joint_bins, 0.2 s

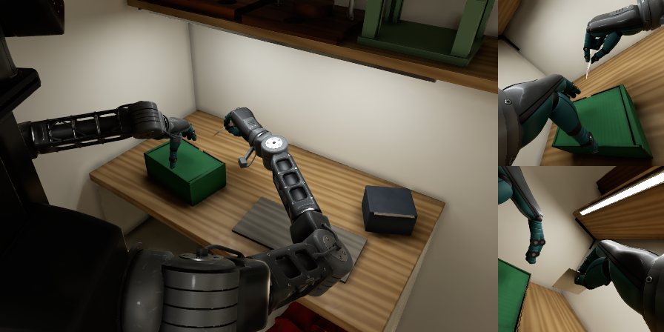R joints 47 37 -43 73 135 -18 -80, 759 -187 163, 65 50 -56, 45 34 83, 0, tips 16 43 124, 19 53 125, 6 45 63, -10 43 56. L joints 84 12 -87 79 42 -64 58, 661 -67 134, 20 0 -98, -94 29 -19, 96, tips 15 13 123, 22 -106 124, 5 -106 126, -12 -107 122. Torso joints 425. Base. Camera -262 -339 778, 80 7 -60, 9 -100 0

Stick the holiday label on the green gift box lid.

128 128 128 128 128 128 128 0 128 128 128 128 128 128 128 128 128 128 128 128 128 128 128 128 128 128 128 255 128 128 128 128 128 128 128 128 128 128 128 128 128 128 128 128
